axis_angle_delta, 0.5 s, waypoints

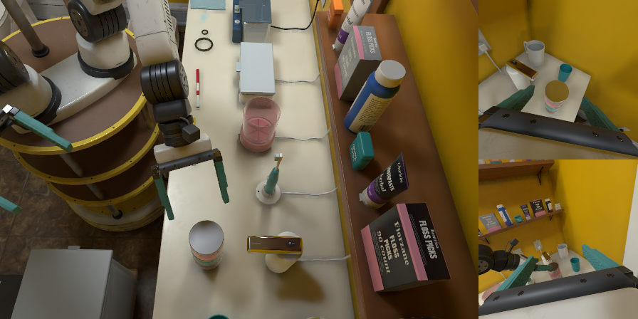R 552 -201 449, 91 32 -25, 33 -95 -2, 110. L 708 -17 268, 64 -30 -71, -43 -90 0, 110. Camera 917 -149 939, -30 36 -88, 70 71 5

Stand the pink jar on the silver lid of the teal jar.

done
